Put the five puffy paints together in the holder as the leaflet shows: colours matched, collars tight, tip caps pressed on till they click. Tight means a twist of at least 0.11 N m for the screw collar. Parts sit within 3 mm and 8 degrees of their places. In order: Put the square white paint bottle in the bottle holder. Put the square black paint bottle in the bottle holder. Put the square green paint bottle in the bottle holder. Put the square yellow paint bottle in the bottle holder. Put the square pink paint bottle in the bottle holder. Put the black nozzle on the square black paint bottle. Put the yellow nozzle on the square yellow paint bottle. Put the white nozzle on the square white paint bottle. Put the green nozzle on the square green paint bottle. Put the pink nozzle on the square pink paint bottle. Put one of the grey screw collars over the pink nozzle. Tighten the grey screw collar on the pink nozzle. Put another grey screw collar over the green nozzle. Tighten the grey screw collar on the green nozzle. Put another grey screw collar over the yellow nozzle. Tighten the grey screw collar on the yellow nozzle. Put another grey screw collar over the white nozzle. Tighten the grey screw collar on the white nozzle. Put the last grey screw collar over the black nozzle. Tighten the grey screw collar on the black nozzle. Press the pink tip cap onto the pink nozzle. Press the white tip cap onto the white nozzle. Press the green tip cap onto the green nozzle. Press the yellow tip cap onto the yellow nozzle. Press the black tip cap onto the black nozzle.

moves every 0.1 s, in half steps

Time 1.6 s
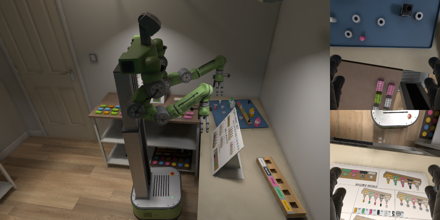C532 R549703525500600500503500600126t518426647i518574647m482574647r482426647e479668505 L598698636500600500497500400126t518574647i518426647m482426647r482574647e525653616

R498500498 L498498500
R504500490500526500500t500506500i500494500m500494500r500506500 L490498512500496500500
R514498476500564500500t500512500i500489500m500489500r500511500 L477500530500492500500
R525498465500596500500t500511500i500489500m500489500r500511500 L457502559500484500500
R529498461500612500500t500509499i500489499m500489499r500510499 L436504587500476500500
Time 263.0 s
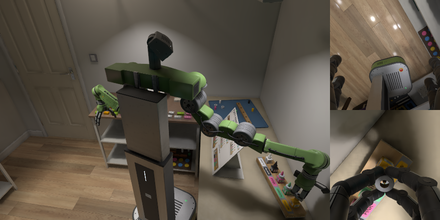C532 R650733407499600500419500442001t519491645i518508645m482507645r482491645e586666449 L367723582500600501574500567126t518574647i518426647m482426647r482574647e429687546

R498524502
R498518502
R498512500
R498508500
R498506500
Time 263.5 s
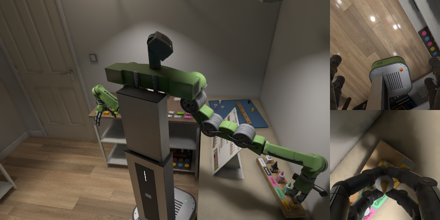C532 R650738407500600500419500442001t519491645i518508645m482507645r482491645e586668449 L367723582500600501574500567126t518574647i518426647m482426647r482574647e429687546

hold
hold
hold
R498498502500548500500
R498500500500596500500
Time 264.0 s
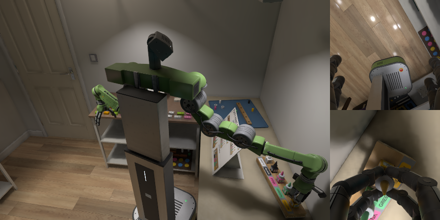C532 R650738407500600500408500460001t519491645i518508645m482508645r482491645e586669449 L367723582500600501574500567126t518574647i518426647m482426647r482574647e429687546

R498500500500618500500
R498498500500620500500t500505497i500492496m500491496r500509496
R498500502500622500500t500506497i500491496m500489495r500510495
R498500502500620500500t500507497i500490495r500511495
R496498500500620500500m500489495
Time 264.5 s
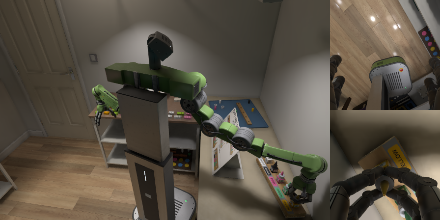C532 R650739407500600500420500561000t519492645i518508645m482507645r482492645e586673449 L367723582500600501574500567126t518574647i518426647m482426647r482574647e429687546

R496498500500620500500
R498500500500622500500
R498500502500622500500
R498500502500620502500
R498500502500620502500
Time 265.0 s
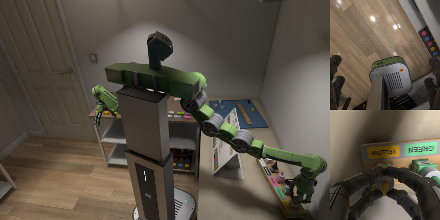C532 R650739407500600500515500599000t519492645i518508645m482507645r482492645e586677450 L367723582500600501574500567126t518574647i518426647m482426647r482574647e429687546

R498500502500622500500
R498500502500622500500
R498500502500620500500
R498500502500620500500
R498500502500620500500
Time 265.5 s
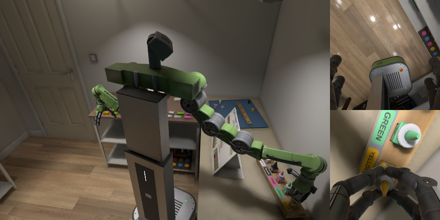C532 R650739407500600500594500534000t519492645i518508644m482507645r482492645e586679450 L367723582500600501574500567126t518574647i518426647m482426647r482574647e429687546

R498500500500622500500
R498500500500622500500
R498500500500620500500
R498500502500620500500
R498500502500614498500t499506497i500491496
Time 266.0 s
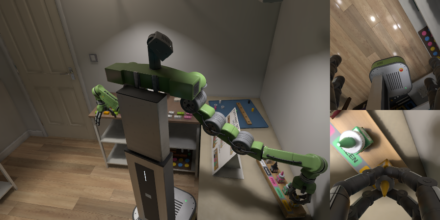C532 R650739407499600500575501434000t519492645i518508644m482507645r482492645e586680449 L367723582500600501574500567126t518574647i518426647m482426647r482574647e429687546

R498498502500574498500t499501499i500495498m500495498r500505498
R498498500500530500500t499494501i500504501m500505501r500496501
Rt499489502i500511502m500511502r500490502
Rt499489501i500512502m500512501r500489501
Rt500492501i500512502m500512501r500490501
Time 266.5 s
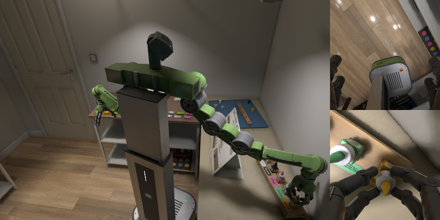C532 R650739407499600500558501419020t518481646i518517646m482517646r482483646e586680449 L367723582500600501574500567126t518574647i518426647m482426647r482574647e429687546

R500496500t500497500i500506501m500506500r500495500
R500496500500492498500t500498500i500503500m500504500r500497500
R500496502500452498500m500501500
R498498502500410500500
R498498502498386500500
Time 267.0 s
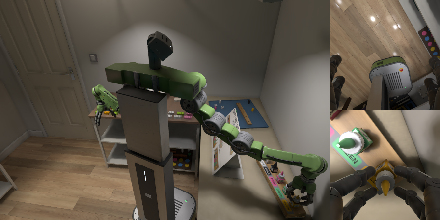C532 R650739407500600500586500450027t518479646i518522646m482522646r482479646e586680450 L367723582500600501574500567126t518574647i518426647m482426647r482574647e429687546

R498498500498382500500
R498500500500382500500
R500496500500380500500
R498498500500380500500
R498498502500380500500
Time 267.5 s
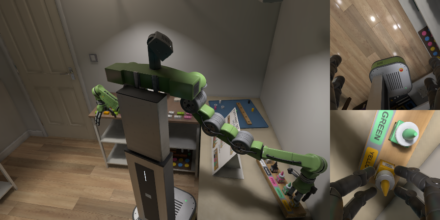C532 R650739407500600500586500550027t518479646i518522646m482522646r482479646e586679450 L367723582500600501574500567126t518574647i518426647m482426647r482574647e429687546

R498498502500382500500
R500498502498382500500t500502500i500498500m500498500r500502500
R500498500498380500500i500497499m500497499r500503499
R498498502500380500500t500506499i500491498m500492498r500508498
R498498500500380500500t501500500i500500501m500501500r500499500
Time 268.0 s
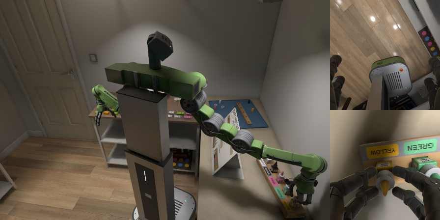C532 R650739407501600500498500600019t518482646i518517645m482517645r482483645e586677450 L367723582500600501574500567126t518574647i518426647m482426647r482574647e429687546

R498498500500382500500t500503499i500496499m500496499r500504499
R498498502500382500500t500501500i500501501m500501501r500499501
R498496502498388500500t500504500i500496500m500498501r500502501
R498500502498426500500t500503501i500497501m500498501r500502501
Rt500503501i500496501m500497501r500503501
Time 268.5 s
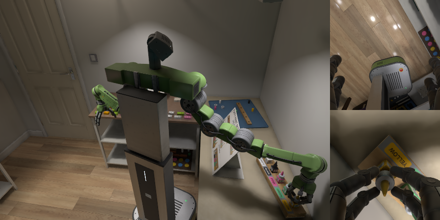C532 R650739407500600500424500565013t519485646i518515647m482516646r482484646e586675450 L367723582500600501574500567126t518574647i518426647m482426647r482574647e429687546

Rt500504500i500496500m500496500r500504500
Rt500505500i500495500m500496500r500505500
Rt500505500i500494500m500495500r500505500
Rt500499500i500499500m500495500r500505500
R498498500500508500500t500502499i500497498m500498499r500502499
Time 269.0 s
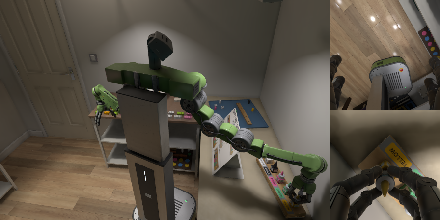C532 R650739407500600500424500565007t519489647i518511648m482512647r482488647e586675450 L367723582500600501574500567126t518574647i518426647m482426647r482574647e429687546

R498500500500546500500t500506497i500492496m500494497r500507497
R498500500500590500500t500509496i500488495m500491495r500510495
R500498502500614498500i500488495m500490495r500511495
R498498502500620498500t500507497i500488495m500489495r500511495
R498498502500620500500t500508497i500488495m500489496r500512495
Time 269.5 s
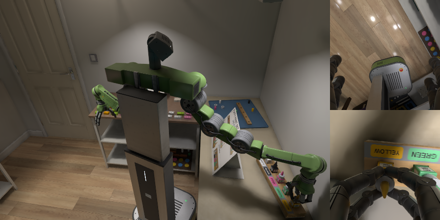C532 R650739407501600500498500600000t519492645i518508645m482509645r482491645e586678450 L367723582500600501574500567126t518574647i518426647m482426647r482574647e429687546

R498498500500620500500i500487494m500489495
R500498500500620500500
R498498500502620500500
R498498500500620500500
R498498500500620500500
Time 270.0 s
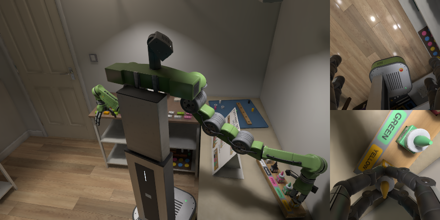C532 R650739407500600500586501551000t519493645i518507645m482508645r482491645e586679450 L367723582500600501574500567126t518574647i518426647m482426647r482574647e429687546

R498498502500620498500
R498498502500622498500
R498500502500620500500
R500498500500620500500
R498498500500620500500
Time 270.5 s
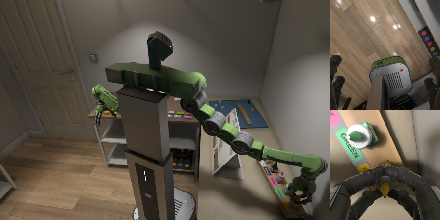C532 R650740407499600500586500449000t519493645i518507645m482508645r482491645e586680450 L367723582500600501574500567126t518574647i518426647m482426647r482574647e429687546

R498498500500612500500t499507497m500490496
R498496502500574498500t499502499i500493497m500495498r500506497
Rt499494500i500504499m500504500r500497499
Rt499488501i500511501m500510502r500490501
R498496500500500500500t499488501i500512501m500511502r500489501
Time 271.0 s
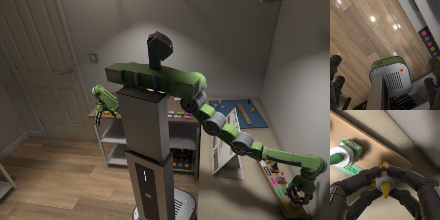C532 R650739407500600500557500418013t518485646i518513646m482514646r482486645e586681450 L367723582500600501574500567126t518574647i518426647m482426647r482574647e429687546

Rt500491501i500512502m500511502r500490502
Rt500497501i500506501m500505501r500496501
R498500502500492500500t500498500i500503500m500503500r500497500
R498500502500452500500t500499500
R498498502500410500500
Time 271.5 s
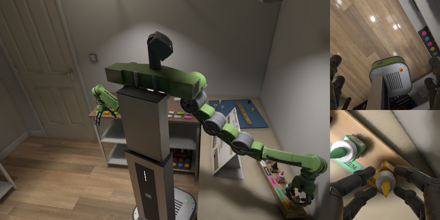C532 R650739407500600500573500432027t518479647i518521647m482521647r482479646e586681450 L367723582500600501574500567126t518574647i518426647m482426647r482574647e429687546

R500498500500386500500
R500498500500382500500
R498498500500380500500
R498498502500380500500
R498498502500382500500
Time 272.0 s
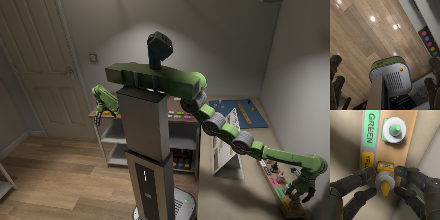C532 R650739407500600500596500529027t518478647i518522646m482522647r482478646e586679449 L367723582500600501574500567126t518574647i518426647m482426647r482574647e429687546

R498498502500382500500
R498496500498380500500
R498498500498380500500t500503500i500498500m500497500r500502500
R498498502500382500500t500503499i500497499m500496499r500503499
R498498502500382500500t500506498i500491498m500491497r500508498
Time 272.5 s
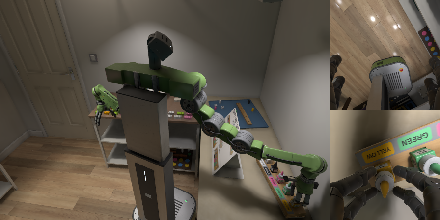C532 R650739407500600500522500598023t518481646i518520646m482519646r482480646e586678450 L367723582500600501574500567126t518574647i518426647m482426647r482574647e429687546

R498498500500382500500t500501500i500499500m500499500r500501500e502486498
R498498500500380500500t500503499i500496499m500496499r500504499
R498498500500380500500t500499501i500501501m500501501r500499501
R498500502500388500500t500503501i500497501m500497501r500502501
R498498502500428500500r500502501
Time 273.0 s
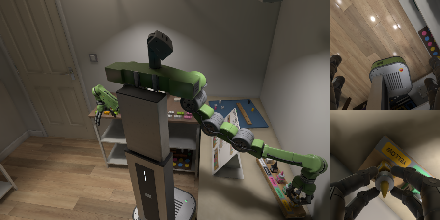C532 R650739407500600500429500570016t518484646i518516646m482515646r482484646e586675449 L367723582500600501574500567126t518574647i518426647m482426647r482574647e429687546

R500500502t500504501i500496501m500497501r500503501
Rt500505500i500495500m500495500r500504500
Rt500506500i500495500m500495500r500505500
Rt500506500i500494500m500494500r500505500
Rt500500499i500499500m500499500r500505500
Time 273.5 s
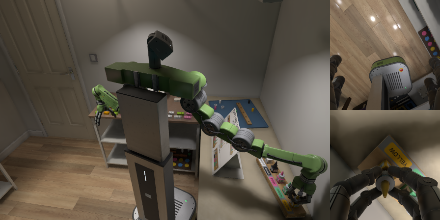C532 R650739407500600500426500567007t518489648i518512648m482511648r482488647e586675449 L367723582500600501574500567126t518574647i518426647m482426647r482574647e429687546

R498498500500508500500t500503498i500496498m500496498r500502499
R498500500500546500500t500507496i500490495m500490495r500508496
R498500500500590500500t500510496i500487494m500488494r500510495
R498498502500614500500m500488495r500510496
R498496502500620500500t500509497i500488495m500488495r500511495
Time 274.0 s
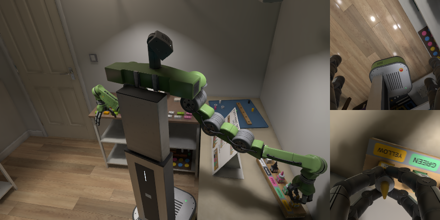C532 R650740407500600500479500598001t519492646i518509646m482508646r482491646e586676449 L367723582500600501574500567126t518574647i518426647m482426647r482574647e429687546

R498496500498620500500t500509496i500487494m500487494r500512494
R498498500498620500500i500486494m500487494r500513494
R498498502500620500500
R500498502500620498500
R498498500500620498500
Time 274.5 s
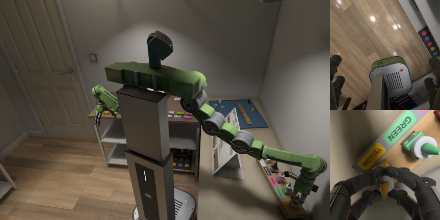C532 R650740407500600500575500566000t519493645i518508646m482507645r482491645e586679450 L367723582500600501574500567126t518574647i518426647m482426647r482574647e429687546

R498498500500620500500
R498498500500620500500
R498498500500620500500
R498498502500620500500
R498498500500620500500
